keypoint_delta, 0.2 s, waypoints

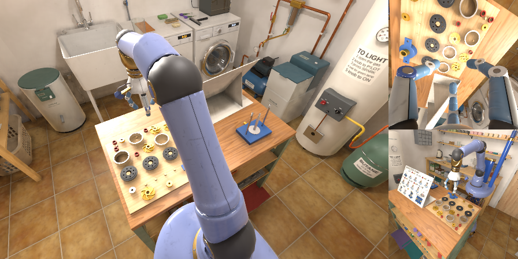R -193 504 563, 0 100 0, -41 0 91, 60, tips 0 -38 147, 33 19 147, -33 19 147. Base. Head -29 49. Camera 754, 0 75 66, 100 0 0

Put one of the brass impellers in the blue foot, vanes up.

R478522488522500508478500490t500500500i500500500m500500500 B500500500
